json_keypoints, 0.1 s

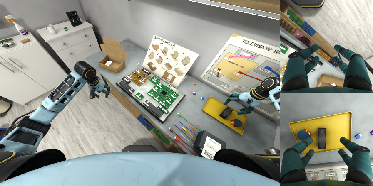R 384 -609 119, 1 2 -100, 79 62 2, 67, tips 19 -41 131, 19 41 131, -19 42 131, -19 -41 131. L 462 244 154, 9 0 -100, 0 100 0, 37, tips 18 27 131, 19 -27 131, -19 -27 131, -19 27 131. Base. Head 0 56. Camera 123 -2 668, 56 0 -83, 0 -100 0
{"right": {"points": [382.9, -611.3, 238.6, 349.5, -635.4, 117.9, 417.7, -581.9, 119.4], "thumb": [18.9, -41.4, 130.8], "index": [18.6, 41.5, 131.2], "middle": [-18.6, 41.7, 130.8], "ring": [-18.6, -41.4, 131.0]}, "left": {"points": [451.8, 244.1, 273.5, 462.4, 272.9, 154.0, 462.3, 215.5, 153.9], "thumb": [18.1, 26.6, 131.0], "index": [18.6, -26.9, 131.2], "middle": [-18.6, -27.1, 131.4], "ring": [-18.6, 26.8, 131.0]}, "base": [0.0, 0.0, 0.000], "head": [-0.002, 0.980]}

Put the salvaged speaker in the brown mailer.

{"right": {"points": [377.1, -630.4, 237.4, 342.2, -656.2, 117.4, 412.0, -604.6, 117.4], "thumb": [18.9, -41.6, 130.8], "middle": [-18.6, 42.1, 130.8], "ring": [-18.6, -41.8, 131.0]}, "left": {"points": [452.0, 244.0, 273.4, 462.6, 272.9, 153.9, 462.4, 215.6, 153.8], "thumb": [18.1, 27.6, 130.5], "index": [18.6, -27.4, 131.4], "middle": [-18.6, -27.0, 131.4], "ring": [-18.6, 27.0, 131.4]}, "head": [-0.005, 0.979]}
